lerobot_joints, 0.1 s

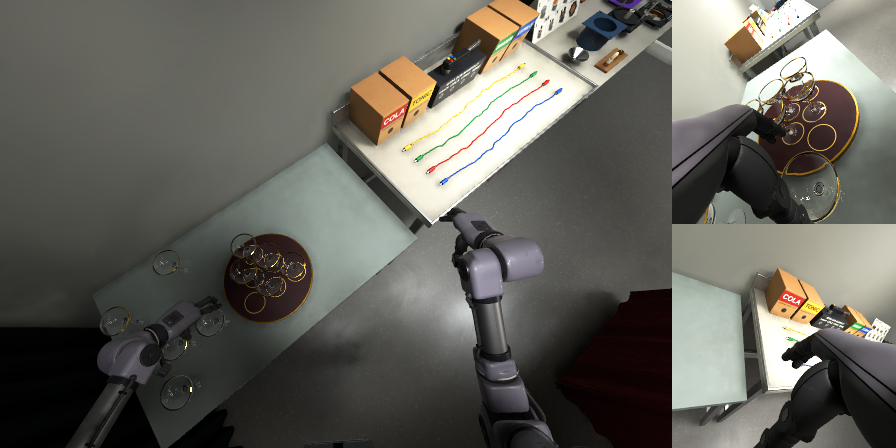R joints -8 16 127 11 -80 10, 421 -320 339, 0 0 -100, 100 0 0, 96, tips 15 -12 123, 26 105 125, 5 106 125, -11 40 66, -27 38 59. L joints -37 43 106 64 -35 -44, 258 400 157, 0 0 -100, -79 61 0, 96, tips 15 12 123, 26 -105 124, 5 -106 125, -11 -40 66, -27 -37 60. Torso joints 698. Base. Head -3 69. Camera 216 -3 1011, 36 -2 -93, -5 -100 0
{"right_j1.pos": -8.4, "right_j2.pos": 16.0, "right_j3.pos": 126.6, "right_j4.pos": 11.4, "right_j5.pos": -80.0, "right_j6.pos": 9.7, "right_grip.pos": 100, "right_thumb_x.pos": 14.8, "right_thumb_y.pos": -12.1, "right_thumb_z.pos": 123.0, "right_index_x.pos": 25.9, "right_index_y.pos": 105.2, "right_index_z.pos": 124.5, "right_middle_x.pos": 5.0, "right_middle_y.pos": 106.0, "right_middle_z.pos": 125.4, "right_ring_x.pos": -11.3, "right_ring_y.pos": 40.3, "right_ring_z.pos": 66.2, "right_little_x.pos": -27.1, "right_little_y.pos": 37.8, "right_little_z.pos": 59.4, "left_j1.pos": -36.7, "left_j2.pos": 42.8, "left_j3.pos": 106.2, "left_j4.pos": 63.6, "left_j5.pos": -34.5, "left_j6.pos": -43.6, "left_grip.pos": 100, "left_thumb_x.pos": 15.0, "left_thumb_y.pos": 12.3, "left_thumb_z.pos": 123.0, "left_index_x.pos": 25.9, "left_index_y.pos": -105.5, "left_index_z.pos": 124.4, "left_middle_x.pos": 5.0, "left_middle_y.pos": -106.2, "left_middle_z.pos": 125.3, "left_ring_x.pos": -11.3, "left_ring_y.pos": -40.3, "left_ring_z.pos": 66.2, "left_little_x.pos": -26.9, "left_little_y.pos": -37.2, "left_little_z.pos": 59.7, "t1.pos": 698.0, "forward.pos": 0.0, "left.pos": 0.0, "turn_left.pos": 0.0, "pan.pos": -3.1, "tilt.pos": 68.7}

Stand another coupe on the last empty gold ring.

{"right_j1.pos": -8.4, "right_j2.pos": 16.1, "right_j3.pos": 126.6, "right_j4.pos": 11.5, "right_j5.pos": -80.0, "right_j6.pos": 9.7, "right_grip.pos": 100, "right_thumb_x.pos": 14.8, "right_thumb_y.pos": -11.1, "right_thumb_z.pos": 123.6, "right_index_x.pos": 25.6, "right_index_y.pos": 104.4, "right_index_z.pos": 124.6, "right_middle_x.pos": 5.0, "right_middle_y.pos": 105.3, "right_middle_z.pos": 125.3, "right_ring_x.pos": -11.3, "right_ring_y.pos": 40.3, "right_ring_z.pos": 66.3, "right_little_x.pos": -27.4, "right_little_y.pos": 38.0, "right_little_z.pos": 58.9, "left_j1.pos": -36.1, "left_j2.pos": 42.1, "left_j3.pos": 105.4, "left_j4.pos": 64.0, "left_j5.pos": -34.8, "left_j6.pos": -44.8, "left_grip.pos": 100, "left_thumb_x.pos": 15.0, "left_thumb_y.pos": 12.0, "left_thumb_z.pos": 123.1, "left_index_x.pos": 25.9, "left_index_y.pos": -105.4, "left_index_z.pos": 124.4, "left_middle_x.pos": 5.0, "left_middle_y.pos": -106.2, "left_middle_z.pos": 125.3, "left_ring_x.pos": -11.1, "left_ring_y.pos": -40.0, "left_ring_z.pos": 66.3, "left_little_x.pos": -26.7, "left_little_y.pos": -37.2, "left_little_z.pos": 59.9, "t1.pos": 697.9, "forward.pos": -0.1, "left.pos": 0.1, "turn_left.pos": 0.0, "pan.pos": -3.1, "tilt.pos": 68.7}
